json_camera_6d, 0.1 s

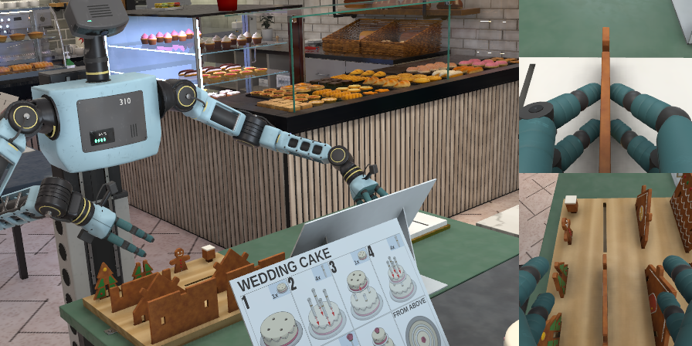R -294 151 1600, 63 45 63, 62 19 -76, 96, tips 19 -56 131, 19 57 132, -19 57 132, -19 -57 132. L 359 122 2010, 52 75 -41, -78 22 -58, 3, tips 19 10 131, 19 -10 131, -19 -10 131, -19 10 131. Base. Camera 736, -5 -96 -28
{"right": {"position": [-0.294, 0.151, 1.600], "rotation": [0.463, -0.871, 0.162, 0.621, 0.189, -0.761], "gripper": 0.096, "thumb": [0.019, -0.056, 0.131], "index": [0.019, 0.057, 0.132], "middle": [-0.019, 0.057, 0.132], "ring": [-0.019, -0.057, 0.132]}, "left": {"position": [0.359, 0.122, 2.010], "rotation": [0.349, -0.622, -0.701, -0.782, 0.219, -0.583], "gripper": 0.003, "thumb": [0.019, 0.010, 0.131], "index": [0.019, -0.010, 0.131], "middle": [-0.019, -0.010, 0.131], "ring": [-0.019, 0.010, 0.131]}, "base": [0.000, 0.000, 0.000]}

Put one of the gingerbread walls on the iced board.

{"right": {"position": [-0.305, 0.204, 1.605], "rotation": [0.464, -0.871, 0.162, 0.621, 0.189, -0.761], "gripper": 0.079, "thumb": [0.019, -0.045, 0.131], "index": [0.019, 0.047, 0.131], "middle": [-0.019, 0.047, 0.131], "ring": [-0.019, -0.046, 0.131]}, "left": {"position": [0.359, 0.122, 2.010], "rotation": [0.349, -0.622, -0.701, -0.782, 0.219, -0.583], "gripper": 0.012, "thumb": [0.019, 0.016, 0.131], "index": [0.019, -0.015, 0.131], "middle": [-0.019, -0.015, 0.131], "ring": [-0.019, 0.015, 0.131]}, "base": [0.000, 0.000, 0.000]}
